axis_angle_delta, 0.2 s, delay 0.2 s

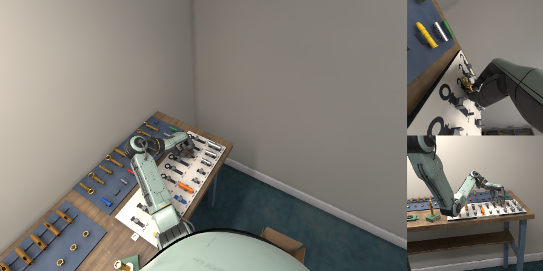R 581 218 39, 8 -57 -82, 93 -24 26, 0, tips 19 44 148, 22 67 150, 8 54 75, -14 52 68. Base. Camera 105 21 752, 63 18 -76, 27 -96 0

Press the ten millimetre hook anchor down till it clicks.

position: 0.0 0.0 -0.1; rotation: 0.09 -0.99 -0.06 0.1; thumb: 0.0 -0.1 0.0; index: 0.0 0.1 0.0; middle: 0.0 0.0 0.0; ring: 0.0 -0.1 0.0
